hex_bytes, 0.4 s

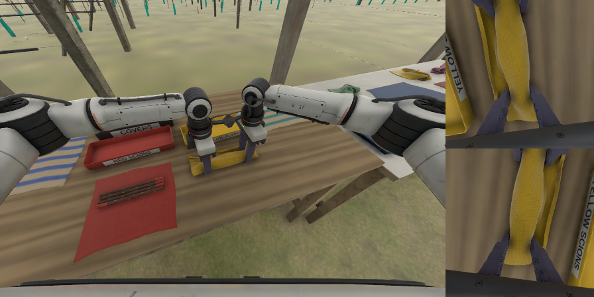R 88 457 370, 0 100 0, -33 0 94, 43. L -63 456 318, 0 100 1, 34 1 -94, 43. Base. Head 0 49. Camera 470, 0 75 66, 100 0 0

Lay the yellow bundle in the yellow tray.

802856806800800800C367F67A78047EB814802C49800800800800800
